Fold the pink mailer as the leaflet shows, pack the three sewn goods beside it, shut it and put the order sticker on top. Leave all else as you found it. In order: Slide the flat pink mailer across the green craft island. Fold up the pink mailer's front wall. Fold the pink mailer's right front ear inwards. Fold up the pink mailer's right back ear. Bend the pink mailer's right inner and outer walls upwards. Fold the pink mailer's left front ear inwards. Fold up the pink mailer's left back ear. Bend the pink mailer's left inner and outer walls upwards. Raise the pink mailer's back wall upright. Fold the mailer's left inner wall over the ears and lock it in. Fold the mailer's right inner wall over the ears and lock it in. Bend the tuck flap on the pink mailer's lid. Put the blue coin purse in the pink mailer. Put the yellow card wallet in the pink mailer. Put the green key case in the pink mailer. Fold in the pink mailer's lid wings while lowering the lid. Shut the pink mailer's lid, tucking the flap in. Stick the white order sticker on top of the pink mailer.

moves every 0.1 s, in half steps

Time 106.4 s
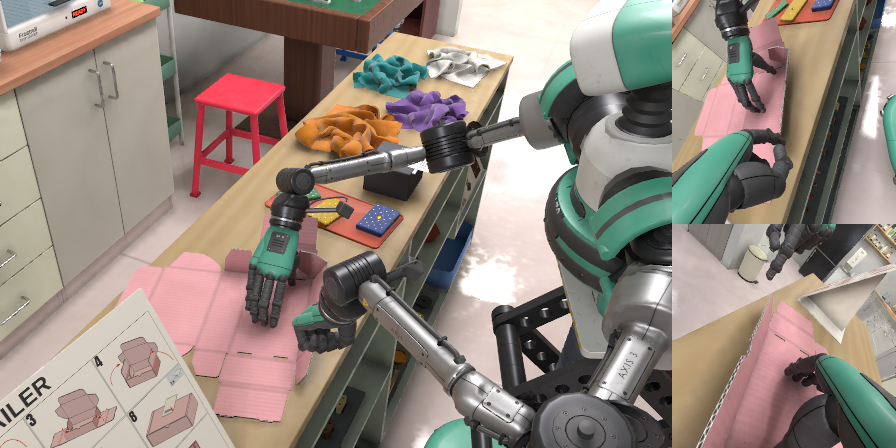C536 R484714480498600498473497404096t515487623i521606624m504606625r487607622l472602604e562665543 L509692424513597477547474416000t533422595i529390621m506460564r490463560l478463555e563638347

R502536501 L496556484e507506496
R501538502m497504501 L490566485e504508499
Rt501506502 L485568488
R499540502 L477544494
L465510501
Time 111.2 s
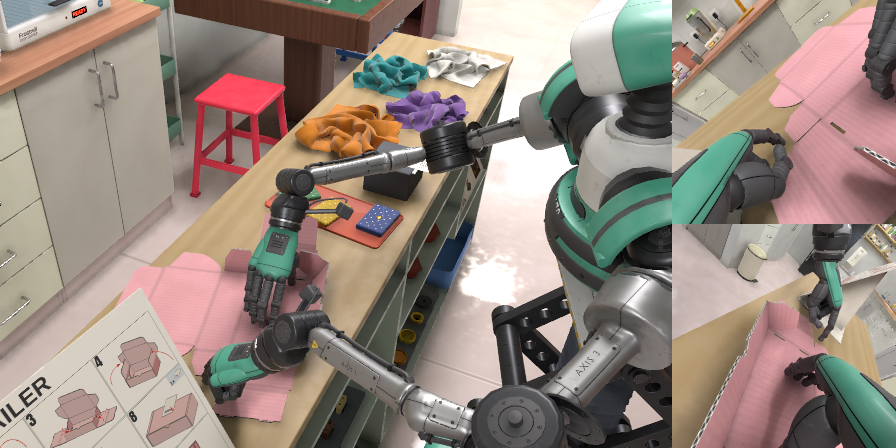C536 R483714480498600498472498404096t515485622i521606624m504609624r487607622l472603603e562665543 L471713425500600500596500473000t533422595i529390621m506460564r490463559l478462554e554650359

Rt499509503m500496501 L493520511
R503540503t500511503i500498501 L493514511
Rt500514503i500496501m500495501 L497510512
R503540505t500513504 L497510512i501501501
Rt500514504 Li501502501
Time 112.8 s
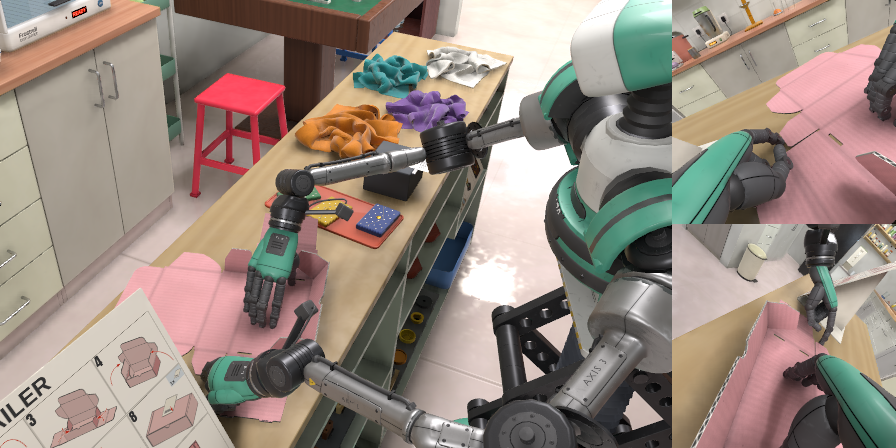C536 R483714479498600498472498404096t515484621i521602626m504608623r487607622l472603603e562665543 L470715427502596529596506473000t533422595i527389621m506460564r490463559l478462554e558652357

L501504513529500501500i505505502
Rt500510503m500497502 L502498517523500506500
Rt500508502i500501499 L503496521521500508500i506504501
Rt500507502i500502499 L503496528518498509500
Rt500506502m500497502 L499494527514496508500
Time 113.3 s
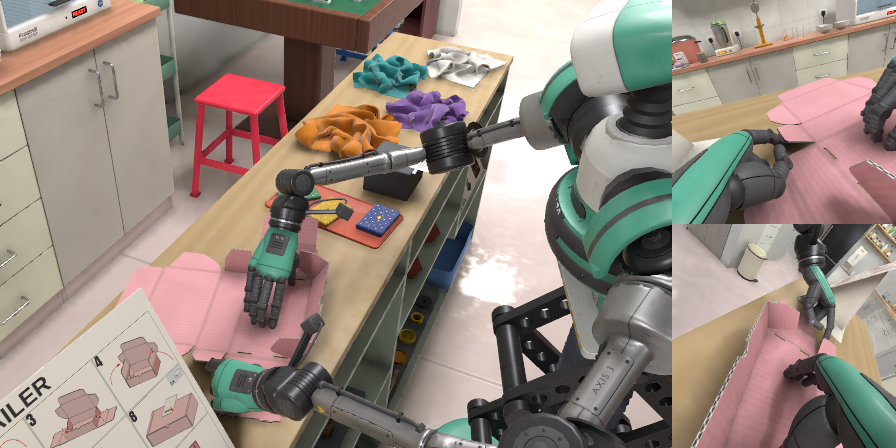C536 R483714479498600498472498404096t515484622i521603625m504609623r487607622l472603603e562665543 L471714431496588548596516478000t533422595i531394622m506460564r490463559l478462554e562655355

L500492523511496507500i502500500
Rt500505502i500502500m500498502 L498490522i502499500e502500501
L498486524500502500500
L497478528493508494500i501499499
Rt500509503i500498501m500497502 L494478531486516490500i500499499
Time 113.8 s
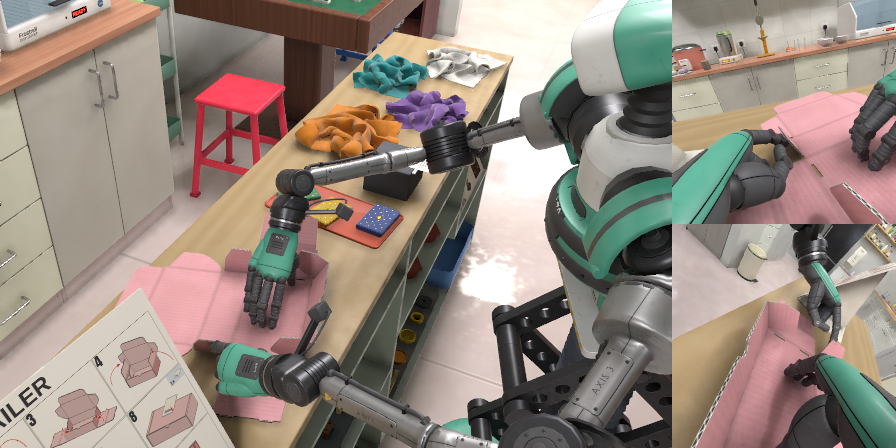C536 R483714479498600498472498404096t515484622i521606624m504609623r487607622l472603603e562665542 L471711436493585552596520480000t533422595i533393623m506460564r490463559l478462554e561655356

Rt500512503i499496501m500496502 L491482533477522486500i500498499
L491490533473524485500i499497499
Rt500510503i500498500 L489498532471526486500i499497499
Rt500509503i500501500 L488510530473526493500i498497499
Rt500510503 L487522527477528500500i498498500
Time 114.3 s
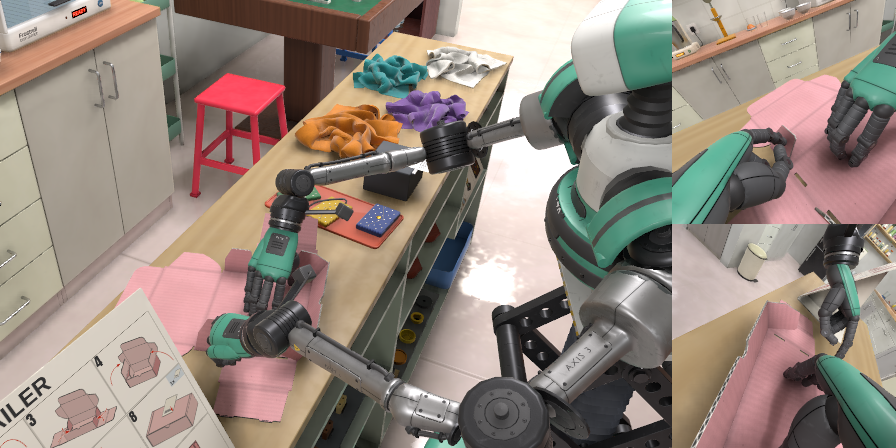C536 R483714479498600498472498404096t515484622i521602625m504608623r487607622l472603603e562665542 L471708444512595530590502457000t533422595i531390621m506460564r490463559l478462554e551651365

L491530520485522502500i498498500
Rt500509503m500497502 L494528515
Rt500508503 L496508509496500499500
L497480503496496501500i499501500
Rt500507502i500501500 L499448496493494502500i500501500
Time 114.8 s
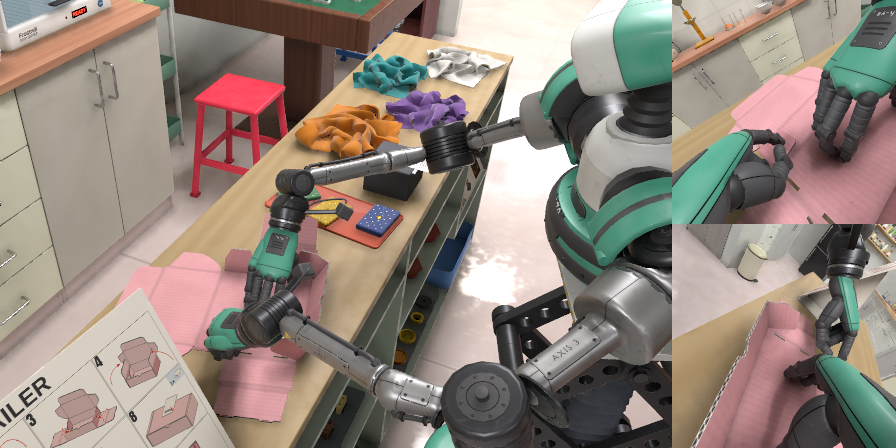C536 R483714480498600498472498404096t515484622i521604625m504609623r487607622l472603603e562665542 L471710448513597521586500449000t533422595i528389621m506460564r490463559l478462554e548651369

Rt500506502 L501430490493492502500
Rm500497502 L504432478493490502500e506464470
Rt500506502 L509452465493492502500i501501500e514468464
Rt500505502i500501500 L515476444491492502500
Rm500498502 L522496425491490502500
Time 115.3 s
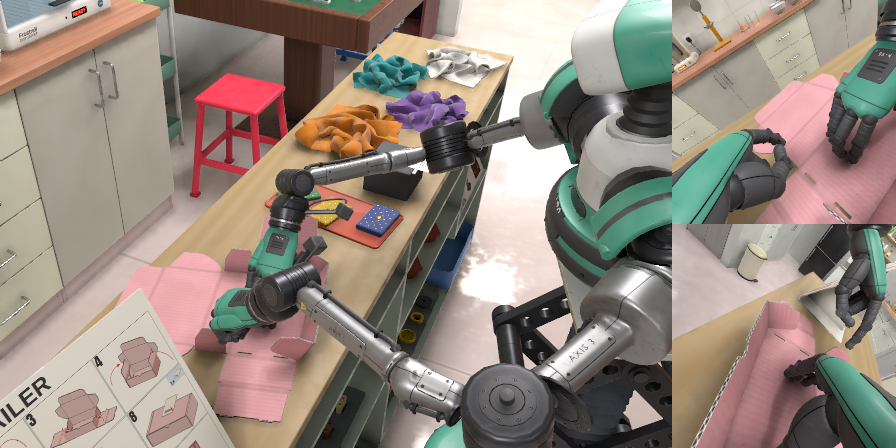C536 R483714480498600498472498404096t515484622i521604625m504609623r487607622l472603603e562665542 L473696442508598516589500455000t533422595i529390621m506460564r490463559l478462554e551644361

L525504412491490504500
L528510408489490503500
Rt500505502 L529520413489490501500
L530534417489488501500
L530552425489488503500
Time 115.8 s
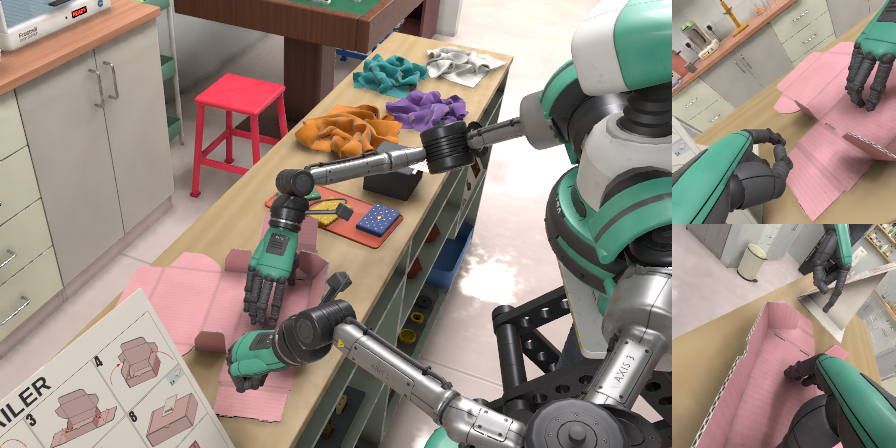C536 R483714479498600498472498404096t515484622i521604625m504609623r487607622l472603603e562665542 L482699417503600507594500465000t533422595i529391621m506460564r490463559l478462554e564641347

L531566436489490503500
L527566451491492502500
Rt500504502 L520556464493492502500
L509534480496494501500
L500518492
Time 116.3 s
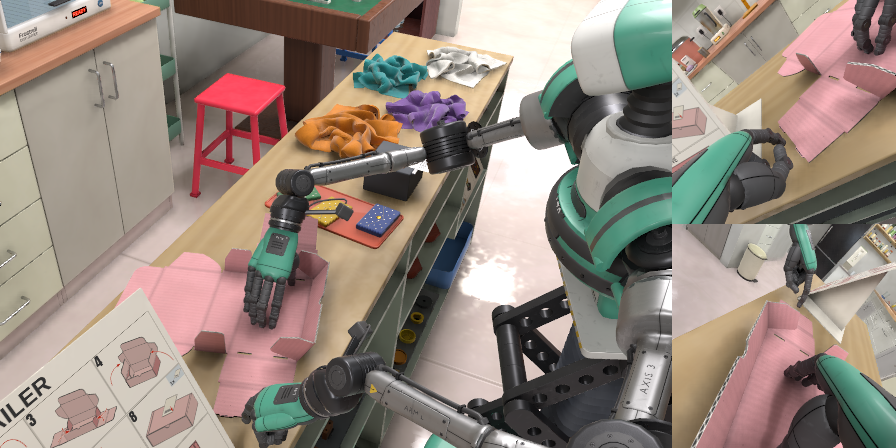C536 R483714479498600498472498404096t515484622i521604625m504608623r487607622l472603603e562665542 L489712405500600501596501473000t533422595i529391621m506460564r490463559l478462554e572641342

L496506499
Rt500508503m500497502
Rt500510503i500499500
hold
Rt500509503 L493506502
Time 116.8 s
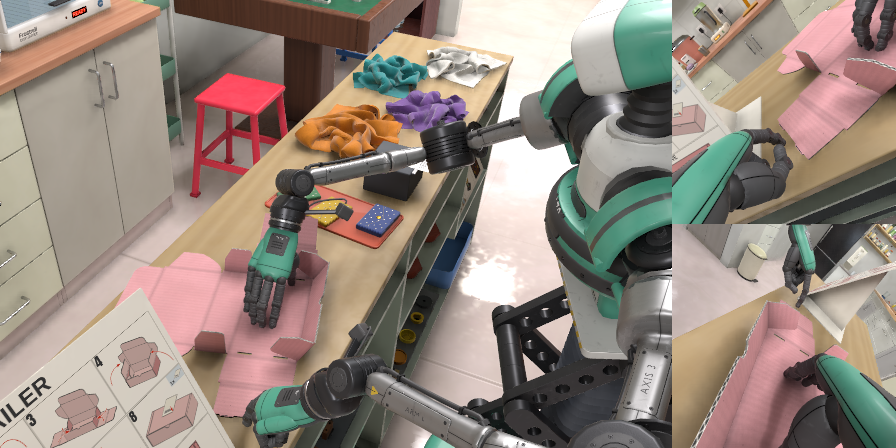C536 R483714479498600498472498404096t515484622i521603625m504609623r487607622l472603603e562665542 L489712405500600500596500473000t533422595i529391621m506460564r490463559l478462554e573641342

L491514504
L490520506
Rt500508503i500501500 L494518509
Rt500507502i500502499 L496510509
Rt500506502m500498502 L497510512499502498500e491498504
